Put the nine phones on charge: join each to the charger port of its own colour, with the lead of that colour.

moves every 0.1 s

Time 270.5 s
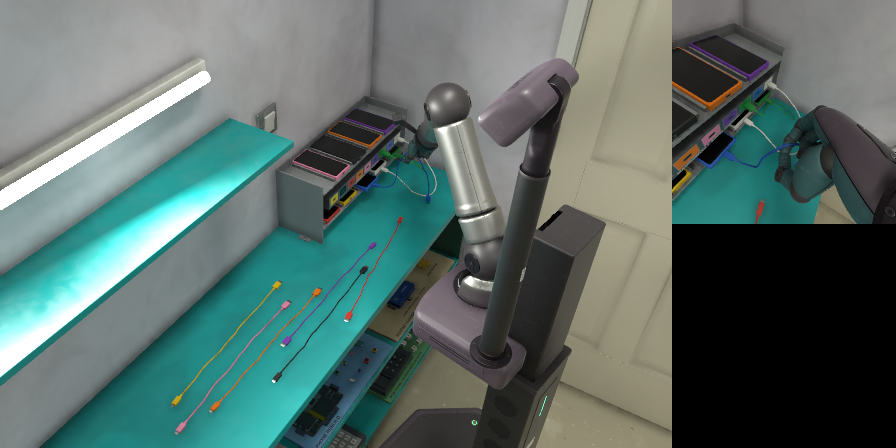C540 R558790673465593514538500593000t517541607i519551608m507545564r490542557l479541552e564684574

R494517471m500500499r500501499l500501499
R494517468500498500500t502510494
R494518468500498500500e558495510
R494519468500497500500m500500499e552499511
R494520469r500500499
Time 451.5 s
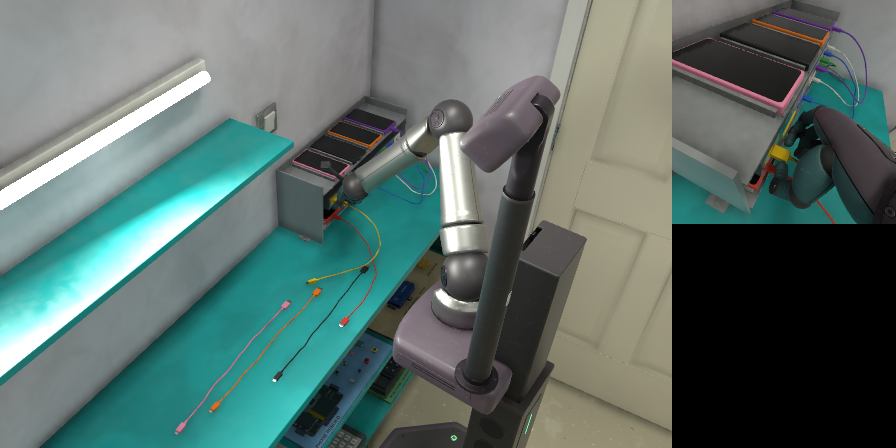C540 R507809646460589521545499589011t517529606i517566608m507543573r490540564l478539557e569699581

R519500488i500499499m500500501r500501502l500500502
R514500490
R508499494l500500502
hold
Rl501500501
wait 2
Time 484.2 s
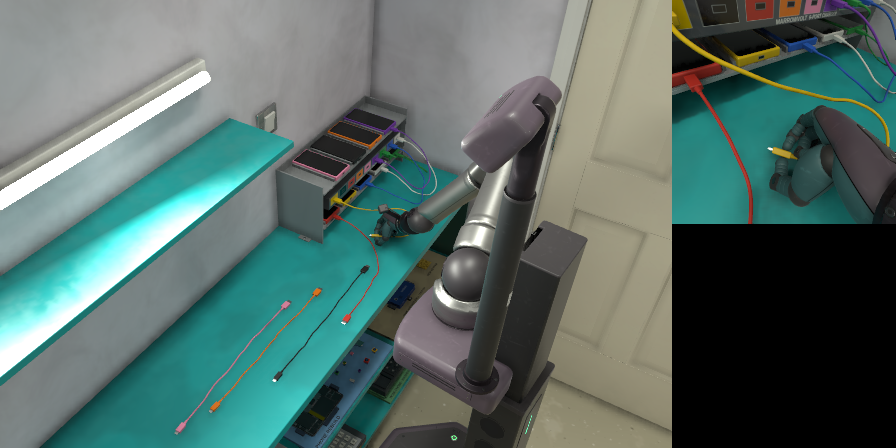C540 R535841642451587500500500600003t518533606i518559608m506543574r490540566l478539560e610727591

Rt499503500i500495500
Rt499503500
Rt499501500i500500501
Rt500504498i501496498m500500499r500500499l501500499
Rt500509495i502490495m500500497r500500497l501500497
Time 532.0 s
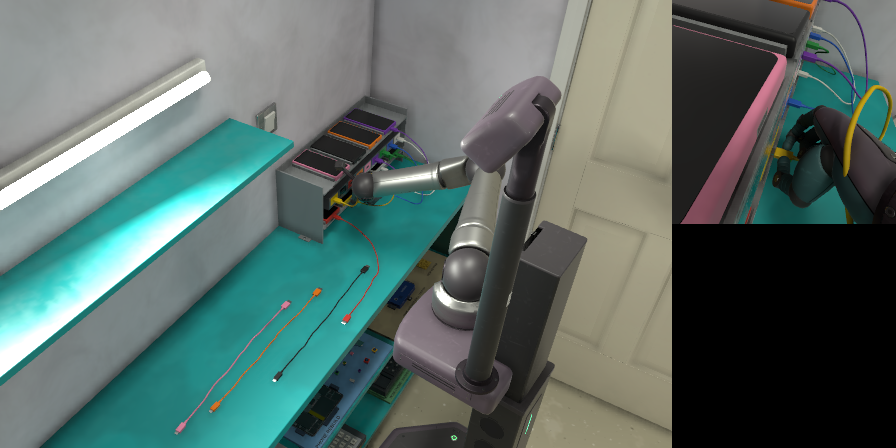C540 R519825668464589526558500582002t517536606i518559608m507545562r490543555l478542551e598744599

Rt502510495i502489494
Rt502511494i502488493
Rt503512493i503487492
R498499499499500500500t504520488i505480487m500500501r499499501
R497499499498500501500t505526481i506475480
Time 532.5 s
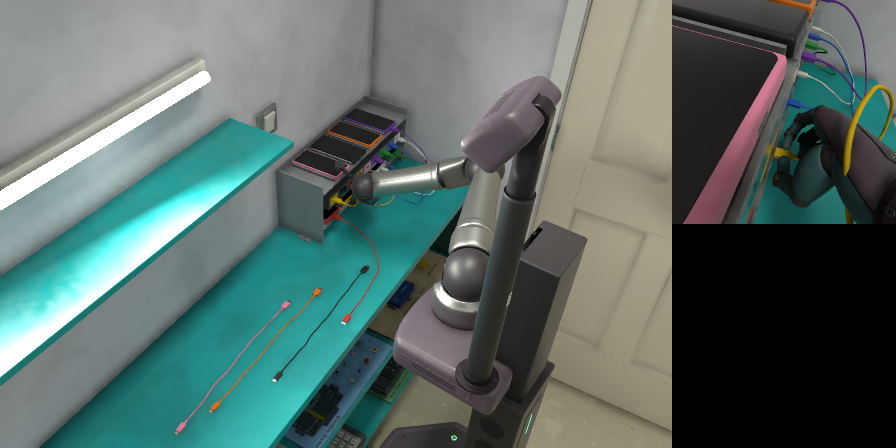C540 R519825668464589527558500581001t517536606i520559608m506545563r490543556l478542551e598744599

R495499499498501501500t505527480i504475480
R495499500r500501500
R493499500499501500500m500500499
R492499501500501500500i506474479
Rt506525482i506475481m500500501l500499501
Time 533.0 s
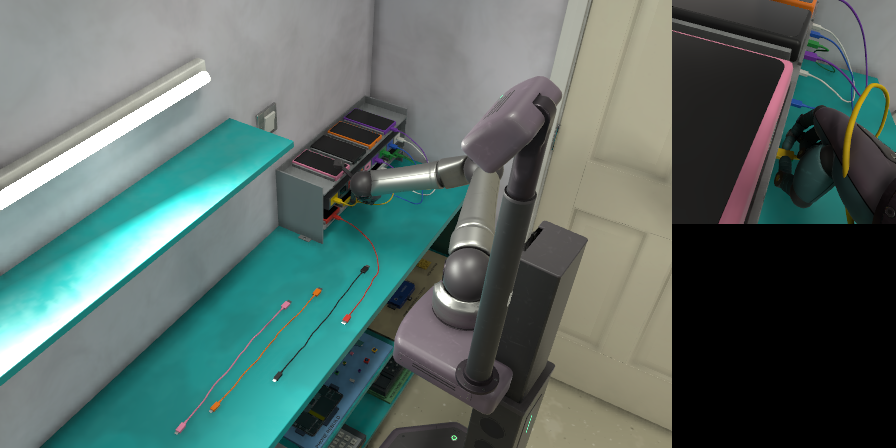C540 R518825668464590525560502580001t515537606i518560608m506545563r490543556l478542551e596744599

R495500499501500500500t504515491i503484490m500499505r500499502l501498502
Rt503499499i500499498m500501507r500499505l501499504
Rt502493502i499504500m500499509r500498505l501499505
Rt502492502i499505499m500499507
Rt501494501i499504500r500500502
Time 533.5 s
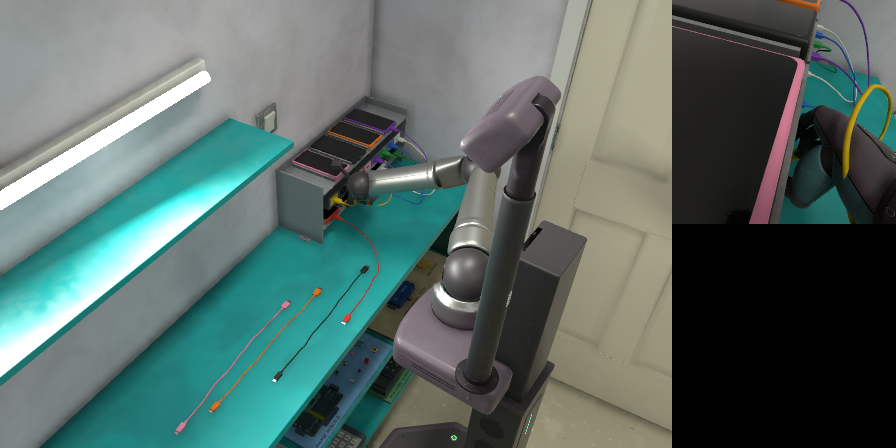C540 R517825668463589526560501580007t517531607i518563608m507544573r490541562l479540556e595744600

Rr500500502l500500502
Ri500499500r500500502
R508500496500499499500t500501500i500499500r500500502l500500502
R520504490501496499500t500501500r500500502
R525506488t500505500i501495500r500499502l501499501
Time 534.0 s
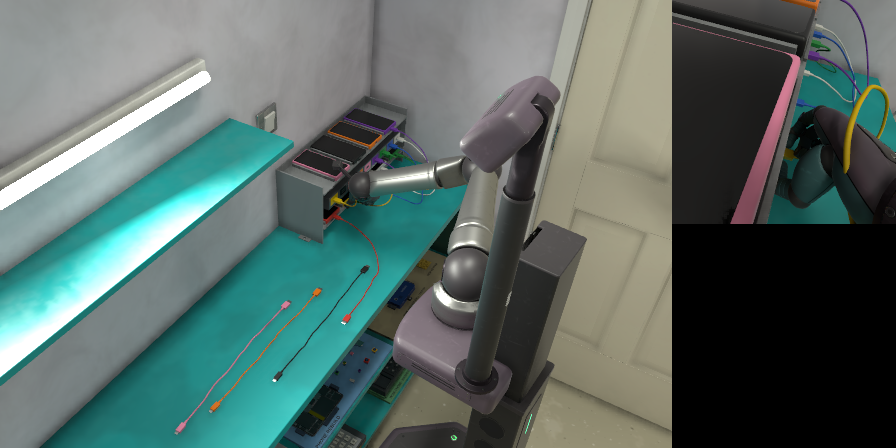C540 R518825668464590526559501581009t518530607i518564608m507544574r490541565l478540559e597744599

R520505490501497500500
Ri501495500
Rt500502500i500496500
hold
Rt500502500i500499500
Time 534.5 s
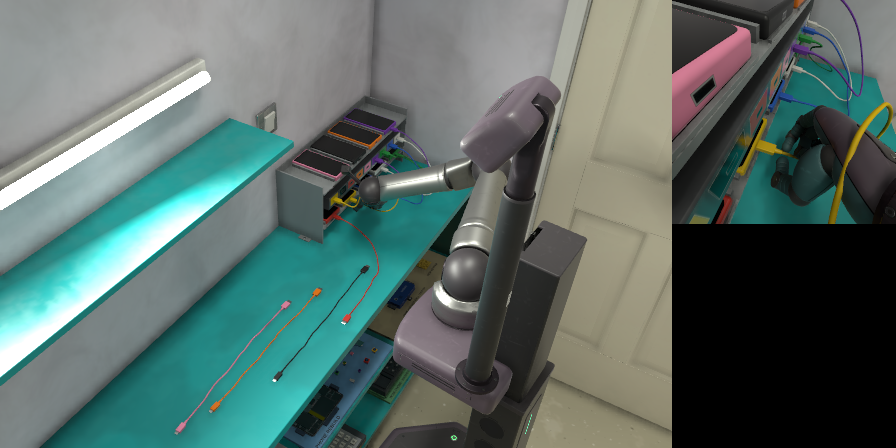C540 R523827665463589525556500583000t518535607i519557608m507544574r490540566l479539559e602743598

Rt500500499i500498499
Rt501508495i502491495m500500498r500500498l500500498
Rt500502498i501497498m499500500r500500499l500501500
Rt501509496i502492496m500500498r500500498l500501498
R498498500t499499502i498504503m500500501r500500501l500500501
R494497502i498505503
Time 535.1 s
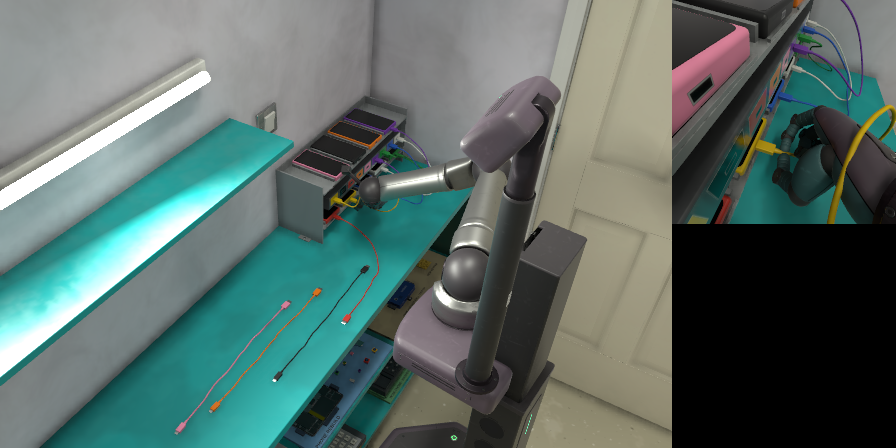C540 R523827665463589525557500582000t518538605i521553606m506544573r490540564l479540558e602743598

R489496504t499498502i497506502r500500502
R487497505i499502500e489506504
R488498504i499499499
R489498503t501501500
R491498502i500497499
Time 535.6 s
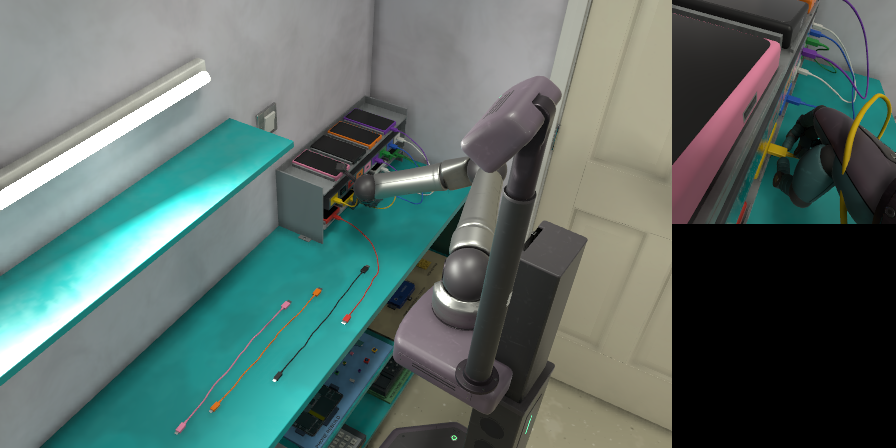C540 R520826667463589525557500582001t516535608i518559609m506544574r490540566l479539559e599744599

R494499500t502505497i501496498r500500499
Rt502509495i502492496m500500497r500500497l500500498
Rt503514492i503487492l501500497
R499498499500499500500t502512493i502488493l501500498
R500498498t501506497i499494497m500500501r500500501l501500500
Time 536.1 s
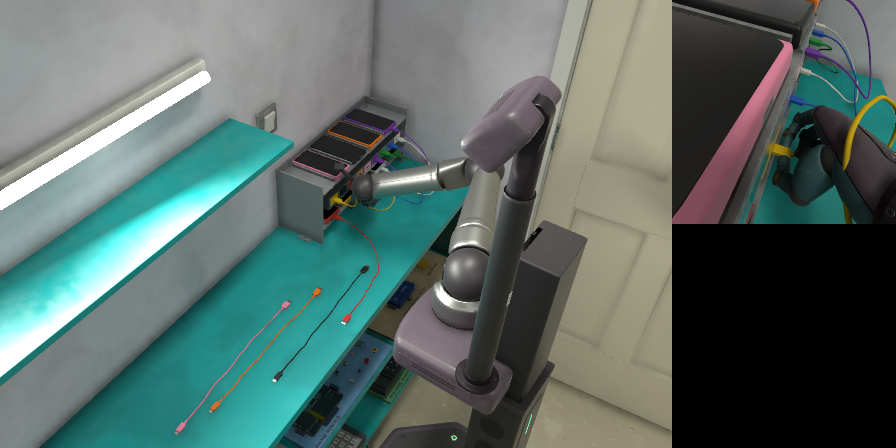C540 R519827668463590525557500582000t517537606i520559608m506544571r490540563l479539557e598745599

R501498498t501496500i499502499m500500503r500500502l500500502
Rt500493502i499505500m500500502r500500502
Rt500493502i499505500m500500502r500500502l500500502
Rt500496500
Rt500499499i500501500
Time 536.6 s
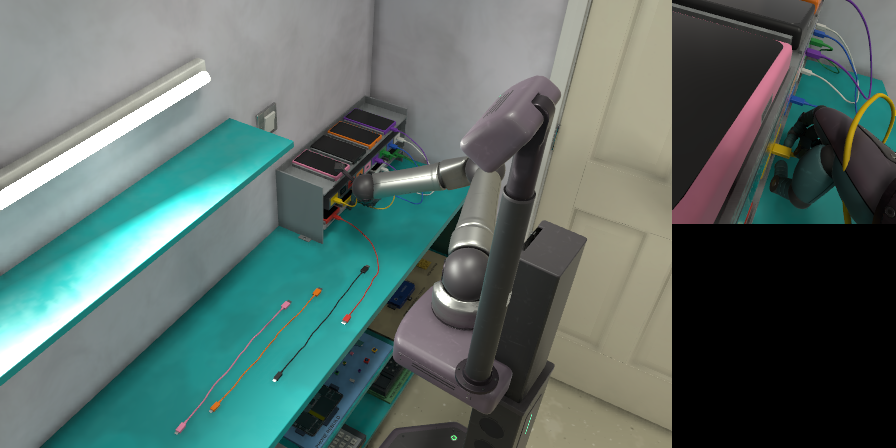C540 R519826667463590525556500583009t517530608i518564608m506543574r490540566l479539560e598744599

hold
R507499496i500499500
R517499491
R522500489
R518499492
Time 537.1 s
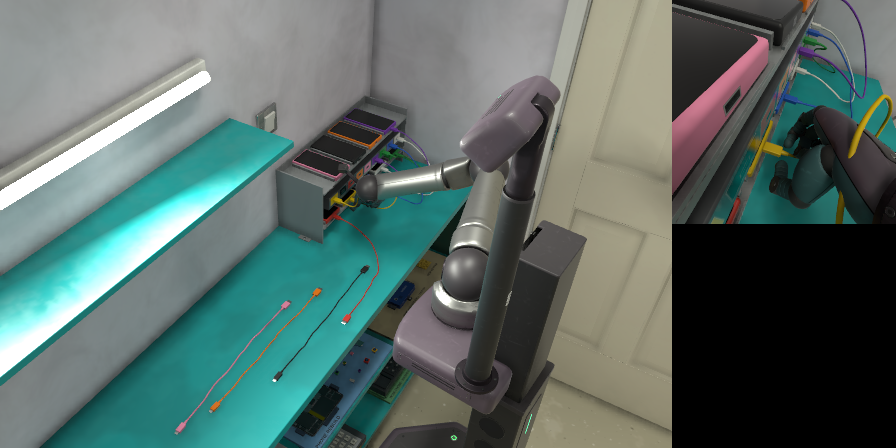C540 R522826666463590525556500583009t517530607i518564608m506543574r490540566l479539560e601743598

R509500495
hold
hold
hold
hold
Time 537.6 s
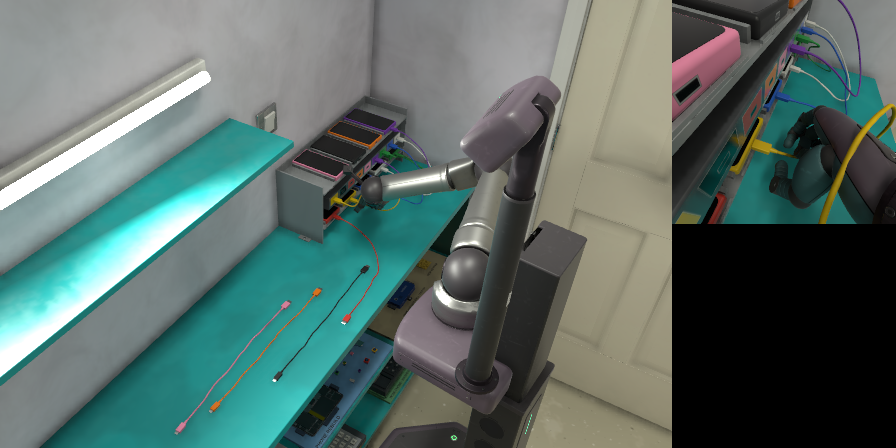C540 R525826665463590525556500583009t517530607i518564608m506543574r490540566l479539560e603742597

hold
R500498499
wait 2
R503489495501498501500t500499500i500501500
R504481490501496502500
R502477482499495503500e518486491
R496480475496496505500e516489492
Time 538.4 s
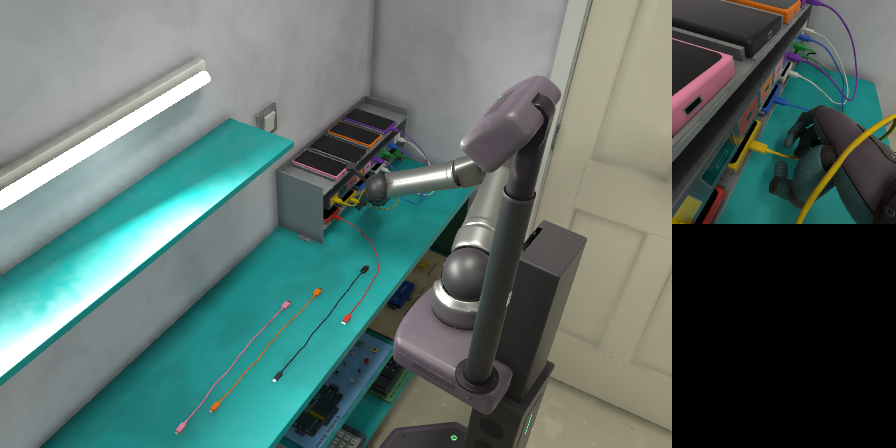C540 R525821661460589523553501585010t517529607i518565608m506544574r490540566l479539560e607739595

R490486469494497506500e511493494
R486490466493497506500e509494495
R485494465494497504500e504495497
R485497465495496502500e500496499
R485499466496496501500e498496500
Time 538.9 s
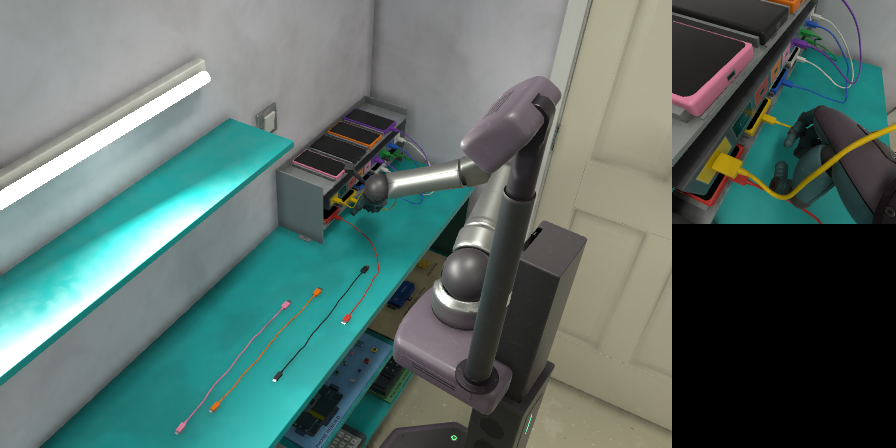C540 R519818648454588515549511586010t517529607i518565608m506544574r490540566l479539560e610737593

R484500466497495500500e496496501
R484500466497495499500e493497502
R484499468497495498500e491497503
R488499477
hold
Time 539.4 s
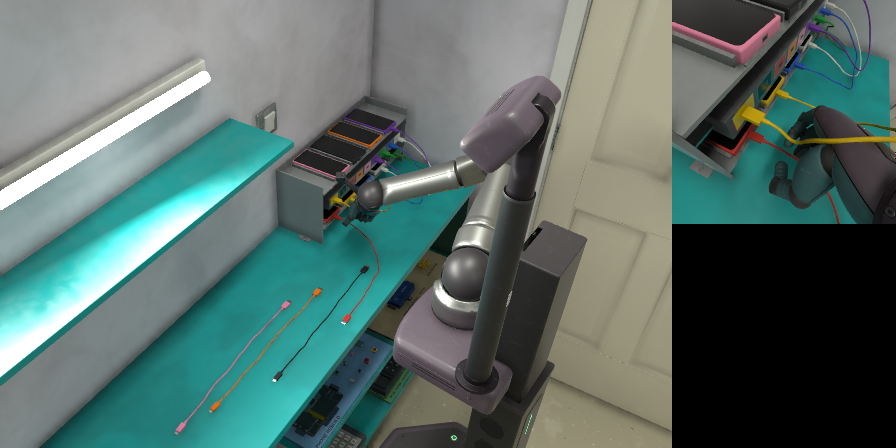C540 R513819637455589508544514589010t517529607i518565608m506544574r490540566l479539560e607736594

hold
R500499497
hold
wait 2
R500500498t500499500i500501500
R498501492500497500500
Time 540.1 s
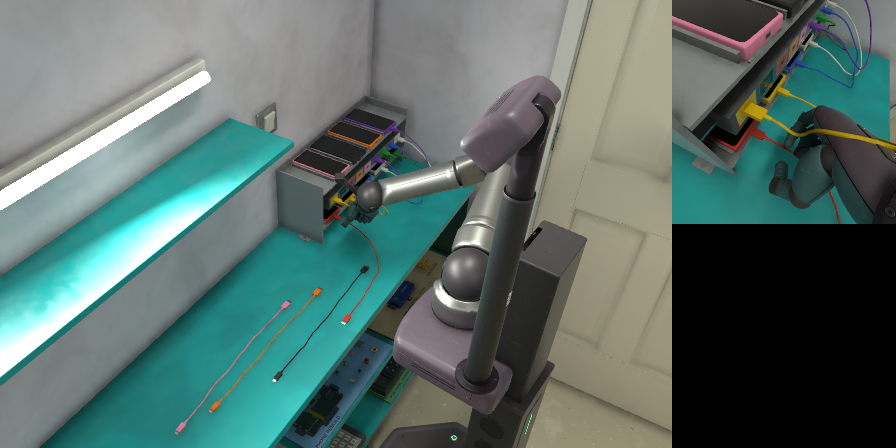C540 R513819636455589508544514589010t517529607i518565608m506544574r490540566l479539560e607735594

R495502484499495500500
R493502477499493501500
R492502474498492501500
R493503474498492501500
R493503475498492501500e502504500
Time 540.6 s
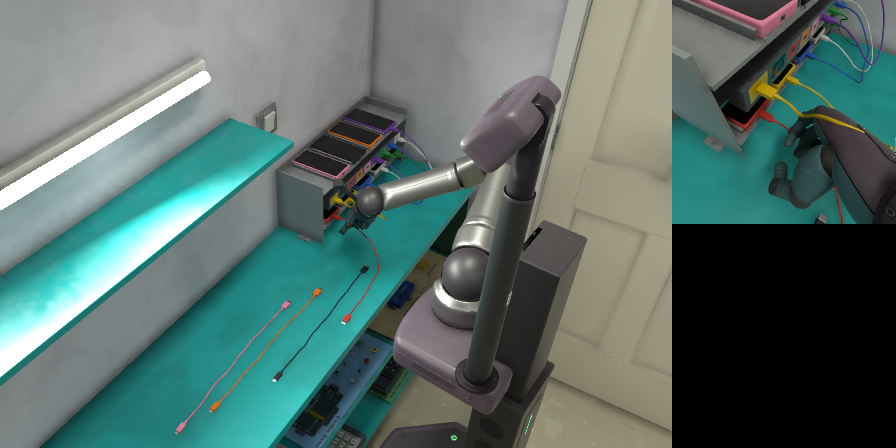C540 R510820628454589502536516592011t517528607i518566608m506544574r490540566l479539560e607735594

R495502482499494501500
R497500489
hold
hold
hold
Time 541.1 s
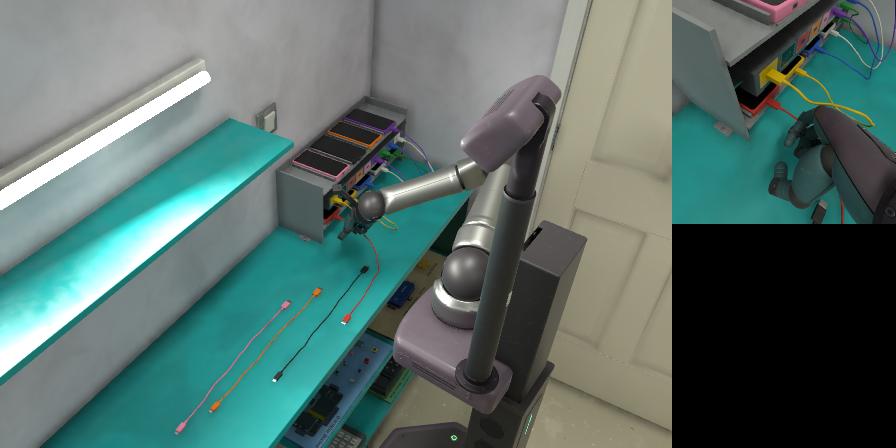C540 R509820624453588499531517594011t517528607i518566608m506544575r490540566l479539560e608736594

hold
hold
hold
hold
hold
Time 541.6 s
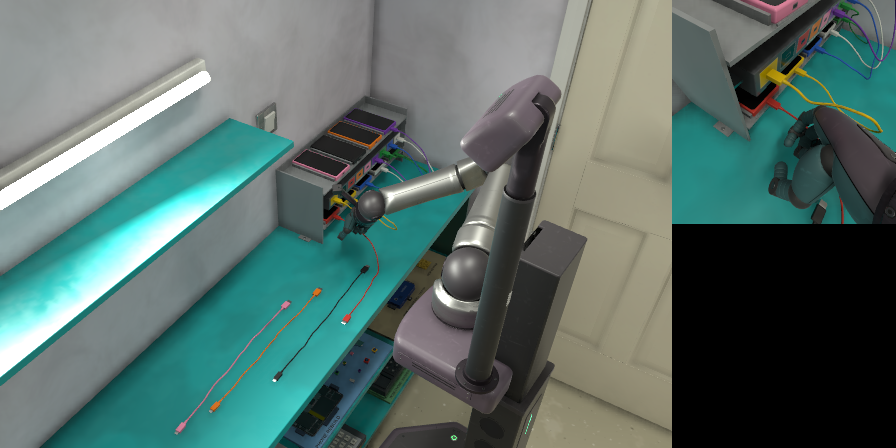C540 R509820624453588499531517594011t517528607i518566608m506544574r490540566l479539560e608736594

hold
hold
hold
R502500487501492499500t500498500i500502500
R504501475502484499500
R505501464503478499500
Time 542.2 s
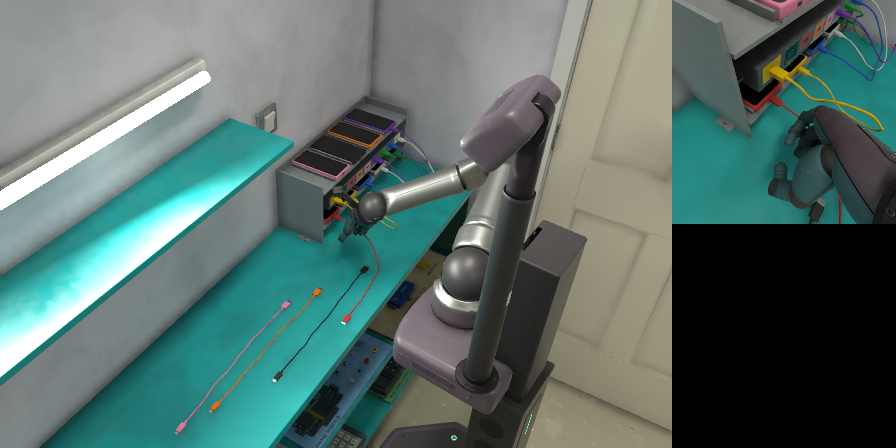C540 R509821621454589497525517595014t517527607i518567608m506544575r490540566l479539560e609735593

R506501460503476500500e521495489
R505501459503475500500e521496489
R506501460503475500500e521497488
R506501460503475500500
R506501460503475501500
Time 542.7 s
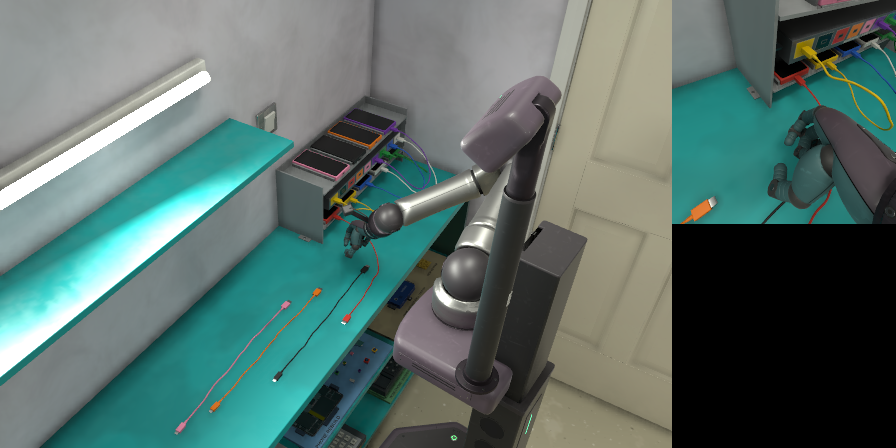C540 R511821605457589485492512599014t517526607i518568608m506544575r490540566l479539560e617733589

R506501460503475501500
R506502460503475501500
R505501459503475501500
R505502460503475501500e511493491
R505501460503475502500e509493491
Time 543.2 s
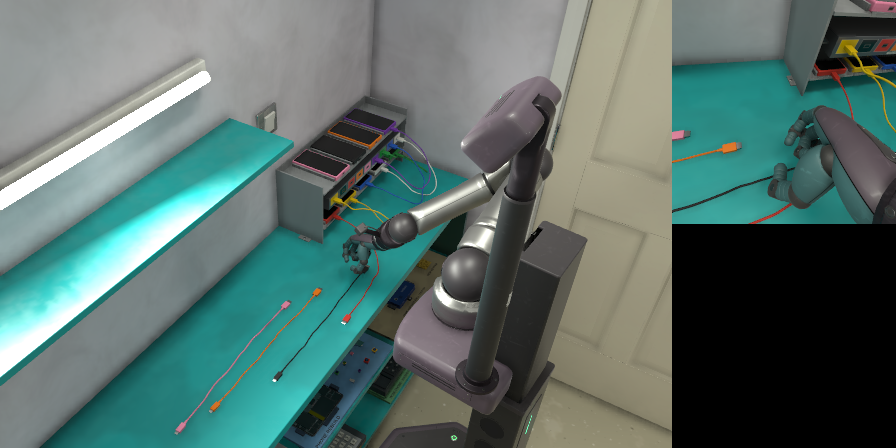C540 R513822589463590475459508591014t517526607i518568608m506544575r490540566l479539560e622730585

R505502460503475502500e507493493
R505503460502475502500e504492495
R505506461502474502500e501494497
R505510463502474502500
R505513465502475502500
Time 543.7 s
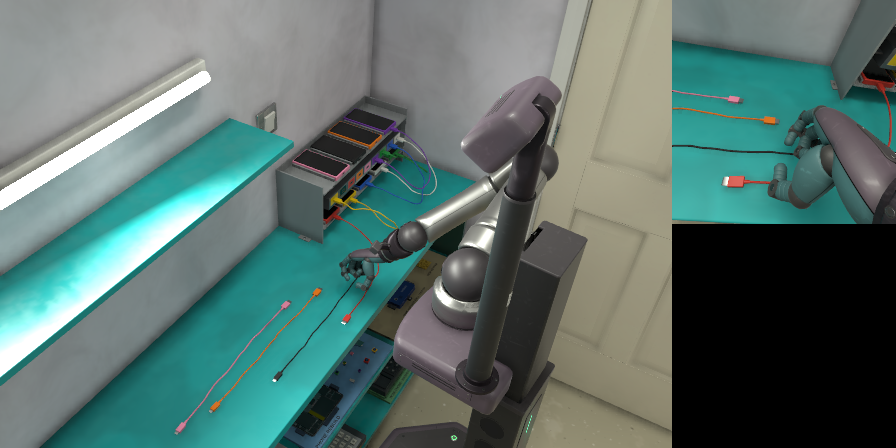C540 R515824573471590467430503571014t517526607i518568608m506544575r490540566l479539560e624728583

R504517468502475502500
R503520471502476502500
R502516479501483502500
hold
hold
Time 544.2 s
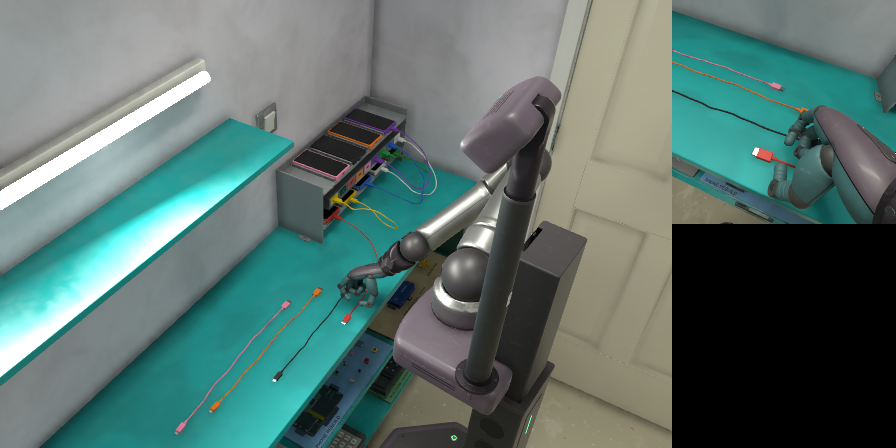C540 R517830562478590462413500549014t517526607i518568608m506544575r490540566l479539560e621730586

R500500498500499500500
hold
hold
R495506496
R489512492
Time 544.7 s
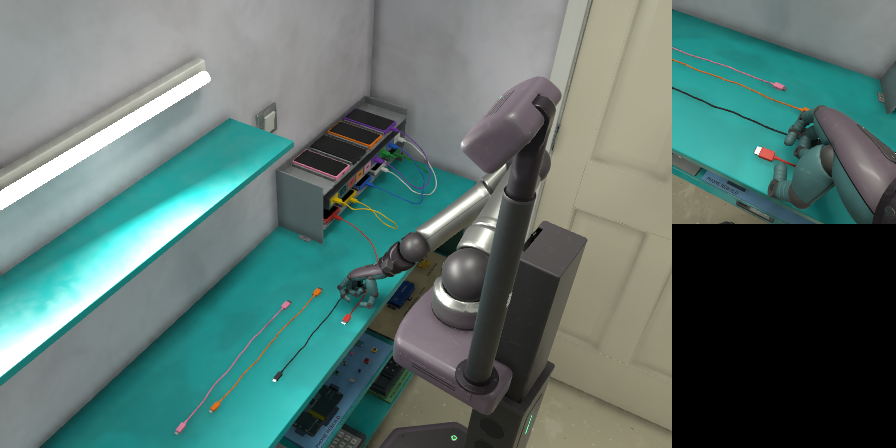C540 R516830562479590462412500548014t517526607i518568608m506544575r490540566l479539560e620731586

R486518489500501500500
R486520489
R490521492
R494519495
R497517497
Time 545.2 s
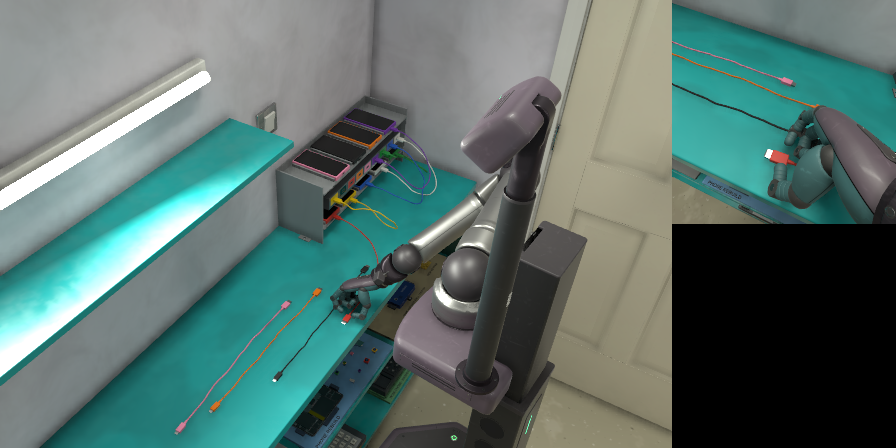C540 R512838559479590462413500549014t517526607i518568608m506544575r490540566l479539560e618744591

R499513498
R500508499
hold
hold
Rt500505500i500495500
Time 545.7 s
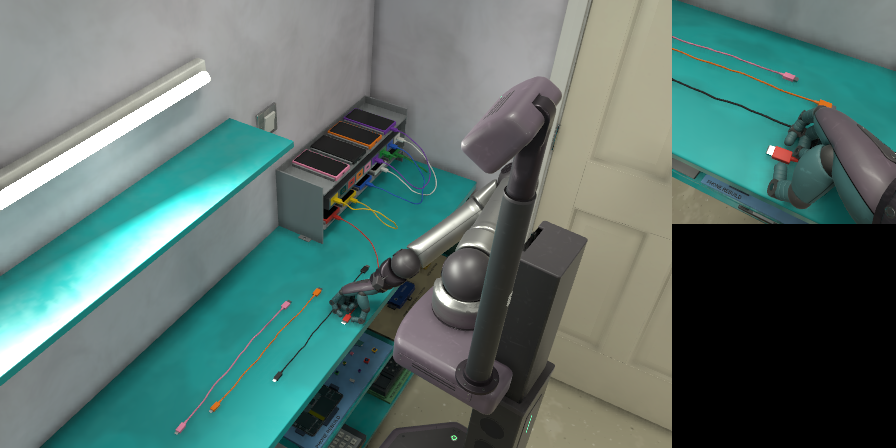C540 R511841558478590462413500548014t518527606i518567608m506544575r490540566l479539560e618748591

R500502499
Ri500495500
Ri500495500
hold
Rt499502501i500496501
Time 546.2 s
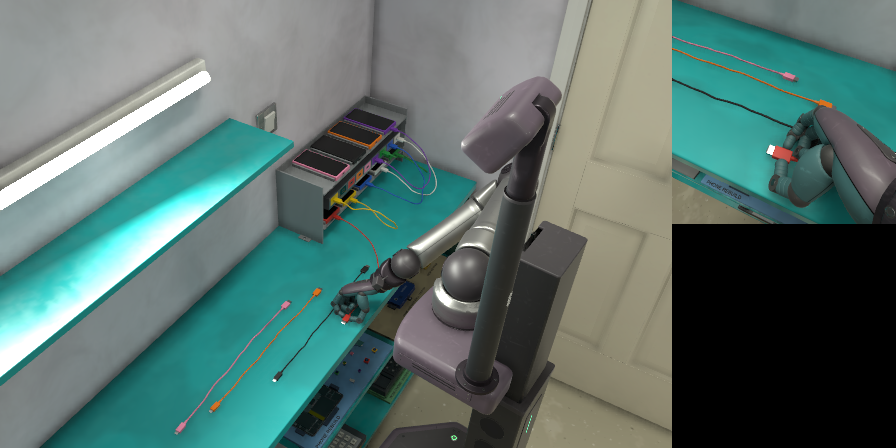C540 R511841558478590462413500549006t518531606i518560607m506544574r490540566l479539560e618748591

Rt499499500i500500501
Rt500504498i501496498m500500498r500500498l500500499
Rt500509496i502491495m500500497r500500497l500500497
Rt501512494i502488493m500500497r500500497l501500497
Rm500500497r500500497
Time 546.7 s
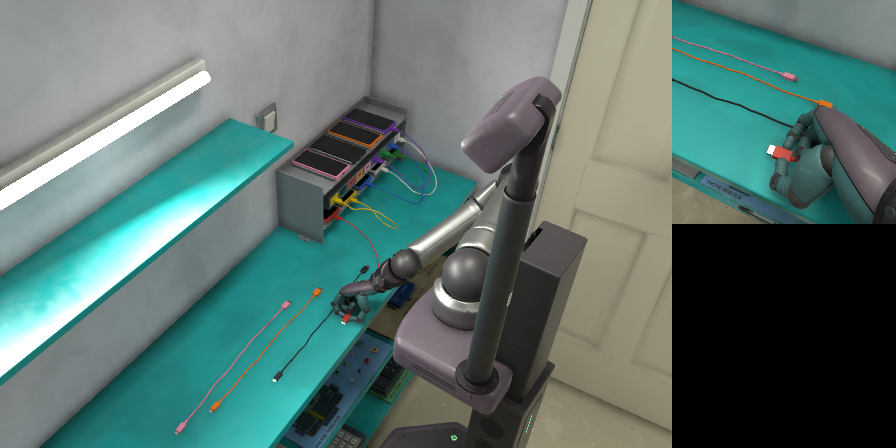C540 R511841558478590462413500549004t519533606i518560607m507544571r490540563l479539557e618749591

R500497500t501513494i503487493m500500497r500500497l501501498
R501491500t500513494m500500497r500500497l500500498e502492498
R500480499m500500497r500500497l500500498
R500472499t500509496i497490495m500500497r500500497l500500498
R500475499t501505497i495494497m500500497l500501498
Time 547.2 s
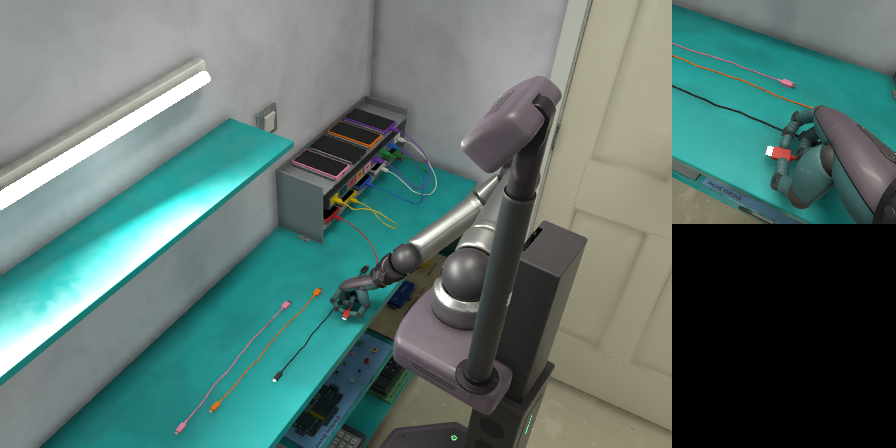C540 R511835559478590462413500549004t518533606i520559608m507544566r490540559l479540554e618744591

Rm500500497r500501498l500501498
Rm500500497l500501498
Rm500501498r500501498
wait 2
Rr499502499l500501499
hold
R500500500
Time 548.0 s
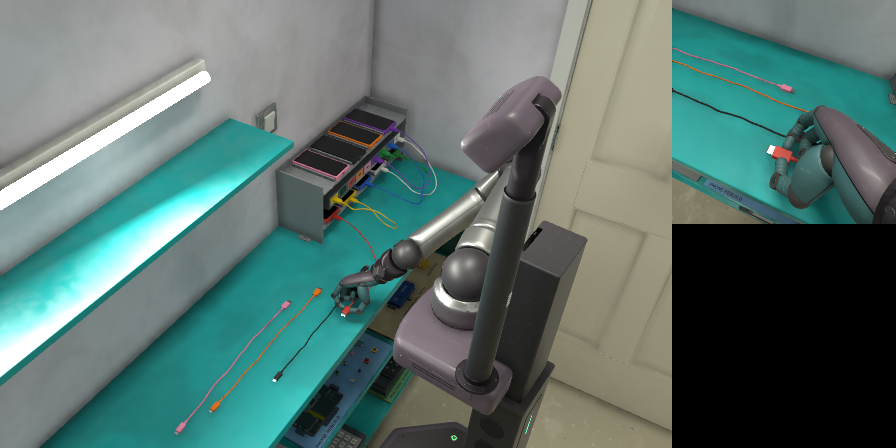C540 R511833559479590462413500549004t519533606i518560608m507545563r490543556l478542551e617739590

hold
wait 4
R506488510499506500500
R511476520499513501500
R515465529499518501500
R516462531499520502500
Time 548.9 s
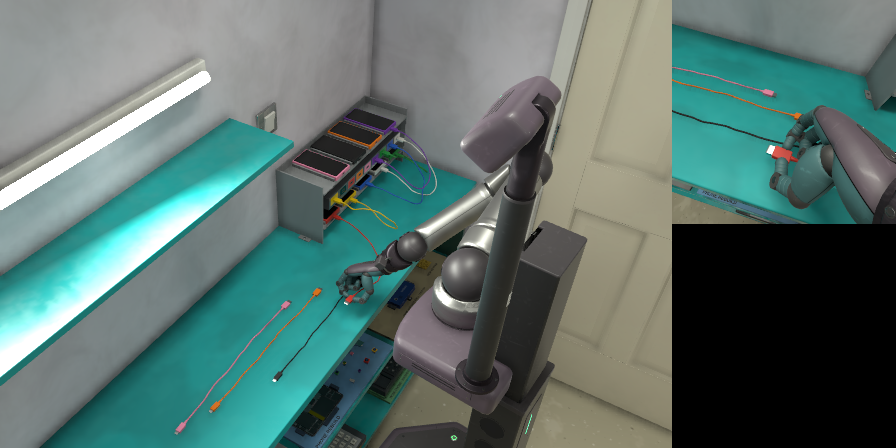C540 R514826565473589464420500560004t519533606i518560608m507545563r490543556l478542550e622733586

R516461533498520502500
R516462533498520502500e523463465
R515465536498521501500t500505498e519466467
R514469538499522501500e515473471
R512474540499523501500e512481477
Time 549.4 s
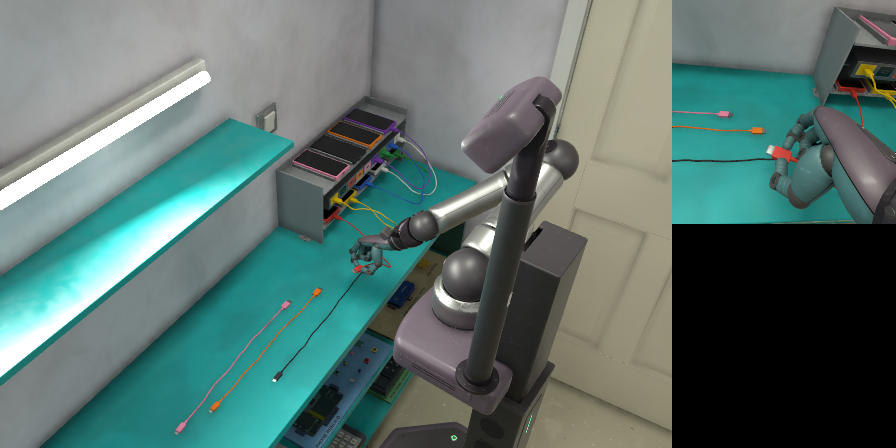C540 R520812579462588472440500580004t519533606i518560608m507545563r490543556l478542550e631719573

R511478542500524501500
R509482544500524501500
R509484546500524500500
R508485546500524500500e500498499
R508485546500525500500
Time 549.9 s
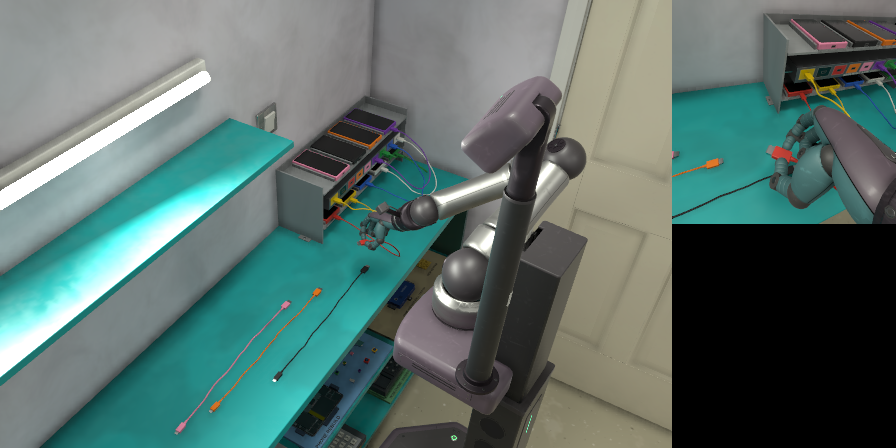C540 R524805598454588485470500595004t519533606i518560608m507545563r490543556l478542550e632715568

R508486545500525500500
R509486545500525500500
R508486546501525500500e489497508
R508485546501525500500e488496509
R508487546500525500500e486498511
